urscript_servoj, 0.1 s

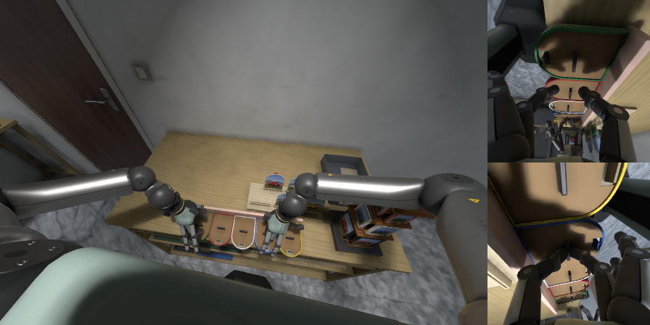R joints 73 29 -108 109 -57 -9 -19, 351 -40 39, -18 25 -95, -98 -9 16, 0, tips 0 -11 143, 23 77 145, 0 7 147, -23 78 145. L joints 35 73 -67 127 -56 -14 -48, 327 231 69, 2 -38 -93, 100 5 0, 30, tips 0 25 145, 23 -99 132, 0 -23 147, -23 -102 129. Torso joints 823. Base. Head 11 50. Camera 129 16 745, 63 12 -77, 19 -98 0
servoj([1.2753, 0.5085, -1.8892, 1.9068, -0.9983, -0.1625, -0.3272]) # right
rq_move(255) # right
set_thumb([0.000, -0.011, 0.143]) # right
set_index([0.023, 0.077, 0.145]) # right
set_middle([0.000, 0.007, 0.147]) # right
set_ring([-0.023, 0.078, 0.145]) # right
servoj([0.6085, 1.2795, -1.1709, 2.2086, -0.9717, -0.2365, -0.8377]) # left
rq_move(194) # left
set_thumb([0.000, 0.025, 0.145]) # left
set_index([0.023, -0.099, 0.132]) # left
set_middle([0.000, -0.023, 0.147]) # left
set_ring([-0.023, -0.102, 0.129]) # left
set_torso([0.823])
set_base([0.000, 0.000, 0.0000])
set_head([0.1962, 0.8724])

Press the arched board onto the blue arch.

servoj([1.2781, 0.4760, -1.9011, 1.9149, -1.0212, -0.2170, -0.2856]) # right
set_thumb([0.000, 0.001, 0.138]) # right
set_middle([0.000, -0.015, 0.135]) # right
set_index([0.023, -0.104, 0.128]) # left
set_middle([0.000, -0.024, 0.146]) # left
set_ring([-0.023, -0.103, 0.129]) # left
set_base([0.000, 0.000, 0.0004])
